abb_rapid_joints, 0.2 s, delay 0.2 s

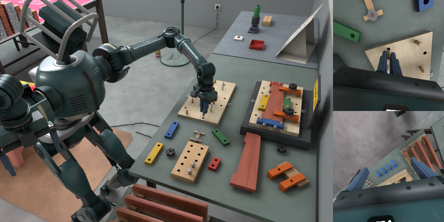R joints 159 66 -124 99 -60 115 -133, 350 -377 1087, 1 0 -100, 26 97 1, 110. L joints 114 56 -119 93 -77 81 -78, 485 335 843, 0 0 -100, -94 34 0, 9. Torso joints 253. Base. Camera 926 -589 1605, -46 65 -60, 83 56 -3
T_ROB_R: MoveAbsJ [158.5,65.8,-124.2,99.0,-59.9,114.9,-133.1], vmax, fine, tool0;
T_ROB_R: g_MoveTo 110.0;
T_ROB_L: MoveAbsJ [114.1,56.4,-119.2,93.2,-77.2,80.7,-77.7], vmax, fine, tool0;
T_ROB_L: g_MoveTo 8.6;
Set_torso [253.1];
Set_base [0.0,0.0,0.0];

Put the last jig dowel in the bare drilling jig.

T_ROB_L: MoveAbsJ [112.2,56.0,-119.6,93.2,-78.5,78.9,-77.1], vmax, fine, tool0;
T_ROB_L: g_MoveTo 0.0;
Set_base [-0.1,0.0,0.0];
